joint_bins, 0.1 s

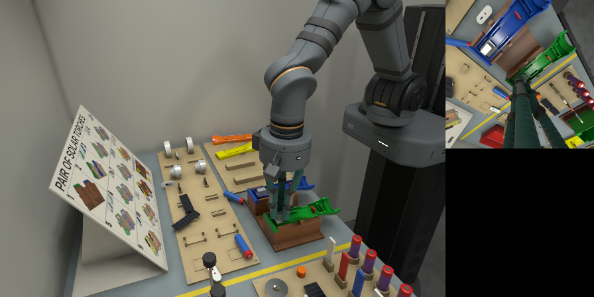R joints -46 33 27 111 -14 48 91, 511 188 878, 2 -1 -100, -100 0 -2, 15. Torso joints 703. Base. Camera 768 640 1324, -25 -84 -48, -95 31 -6

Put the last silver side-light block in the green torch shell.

129 127 130 126 128 130 127 20 128 128 128 128
